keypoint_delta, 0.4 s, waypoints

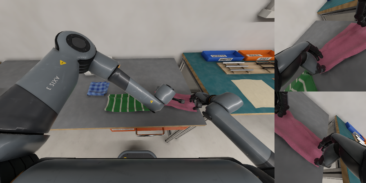R 366 519 300, 0 100 0, 13 0 99, 37, tips 17 20 124, 26 73 124, 6 74 124, -15 74 121. L 162 519 344, 0 100 1, -22 1 -98, 27, tips 17 -25 123, 25 -69 125, 6 -68 124, -14 -68 121. Base. Head 0 52. Camera 1361, 0 79 62, 100 0 0

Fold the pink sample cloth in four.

R499509499500500498501499507t500500500i500500500m500500500r500500500 L500508499t500499500i500500499m500501500r499500500 B500500500 E500500
